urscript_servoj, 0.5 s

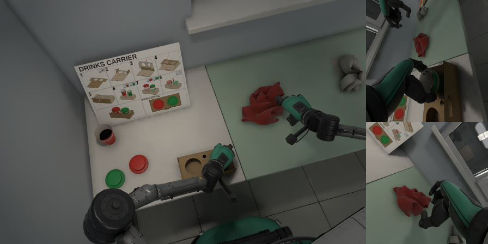R joints 103 69 -110 124 33 -51 63, 529 -219 172, 27 -10 -96, 94 24 24, 31, tips 16 15 107, 16 78 108, 6 43 74, -10 40 66, -21 39 60. L joints -67 141 44 124 18 -34 65, 444 53 79, 33 10 -94, -48 87 -8, 64, tips 15 -6 124, 23 -85 125, 6 -85 126, -10 -43 56, -22 -42 50. Torso joints 251. Base. Camera 189 211 1035, 42 -6 -90, -25 -97 -5
servoj([1.7958, 1.2047, -1.9196, 2.1623, 0.5762, -0.8964, 1.0917]) # right
rq_move(174) # right
set_thumb([0.016, 0.015, 0.107]) # right
set_index([0.016, 0.078, 0.108]) # right
set_middle([0.006, 0.043, 0.074]) # right
set_ring([-0.010, 0.040, 0.066]) # right
set_little([-0.021, 0.039, 0.060]) # right
servoj([-1.1613, 2.4677, 0.7624, 2.1659, 0.3064, -0.5974, 1.1287]) # left
rq_move(84) # left
set_thumb([0.015, -0.006, 0.124]) # left
set_index([0.023, -0.085, 0.125]) # left
set_middle([0.006, -0.085, 0.126]) # left
set_ring([-0.010, -0.043, 0.056]) # left
set_little([-0.022, -0.042, 0.050]) # left
set_torso([0.251])
set_base([0.000, 0.000, 0.0000])

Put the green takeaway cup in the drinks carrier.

servoj([1.7988, 1.2052, -1.9181, 2.1630, 0.5804, -0.8978, 1.0889]) # right
servoj([-1.1549, 2.4789, 0.7490, 2.1611, 0.2875, -0.5925, 1.1555]) # left
rq_move(123) # left
set_thumb([0.015, -0.019, 0.124]) # left
set_index([0.023, -0.078, 0.125]) # left
set_middle([0.006, -0.081, 0.125]) # left
set_ring([-0.010, -0.044, 0.055]) # left
set_little([-0.021, -0.041, 0.051]) # left
set_torso([0.250])
set_base([0.000, 0.000, -0.0002])
